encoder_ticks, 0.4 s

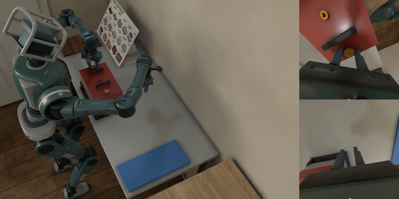R joints 100 35 -95 85 -82 91 50, 522 -175 995, 0 0 -100, -1 -100 0, 28. L joints 88 40 -80 128 94 -98 -46, 329 120 981, 0 0 -100, -72 70 0, 37. Torso joints 379. Base. Camera -24 -1195 2319, 31 55 -78, 89 -46 3
3180,2448,965,3015,1112,3081,2616,28,3048,2507,1135,3506,3117,935,1523,37,379,0,0,2048

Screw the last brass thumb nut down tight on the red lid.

3180,2449,965,3015,1112,3081,2616,28,3063,2508,1120,3503,3126,946,2067,37,379,0,0,2048
